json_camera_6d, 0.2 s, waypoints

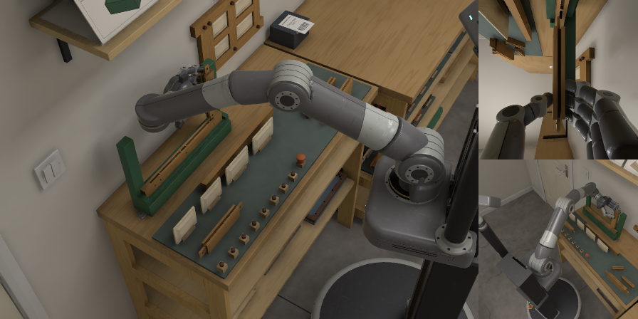R -102 -236 1881, 46 -40 79, -87 -36 33, 14, tips 0 -20 176, 30 17 178, 0 18 177, -30 18 178. Base. Camera 1505, -5 -66 -75
{"arm": {"position": [-0.102, -0.236, 1.881], "rotation": [-0.149, 0.842, 0.518, -0.874, -0.357, 0.329], "gripper": 0.014, "thumb": [0.000, -0.020, 0.176], "index": [0.030, 0.017, 0.178], "middle": [0.000, 0.018, 0.177], "ring": [-0.030, 0.018, 0.178]}, "base": [0.000, 0.000, 0.000]}

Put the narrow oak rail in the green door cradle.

{"arm": {"position": [-0.105, -0.233, 1.886], "rotation": [-0.149, 0.843, 0.517, -0.877, -0.355, 0.325], "gripper": 0.000, "thumb": [0.000, 0.002, 0.166], "index": [0.030, 0.005, 0.173], "middle": [0.000, 0.008, 0.174], "ring": [-0.030, 0.007, 0.174]}, "base": [0.000, 0.000, 0.000]}
